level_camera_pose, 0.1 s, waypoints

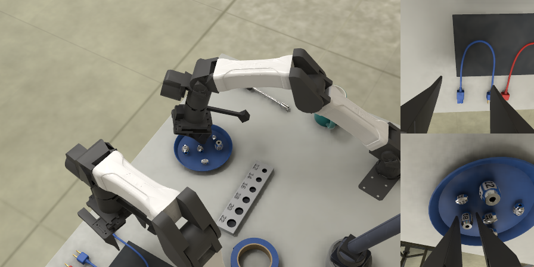R -62 1261 947, -25 97 -3, 12 0 -99, 27. L -222 1163 603, 0 100 -3, -71 -3 -71, 75. Camera 1282, -4 80 60, 100 6 0
R484815487475597497512500401027 L444791401500600497429497429075

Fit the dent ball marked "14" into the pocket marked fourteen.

R484813487475597497512500401027 L445791401
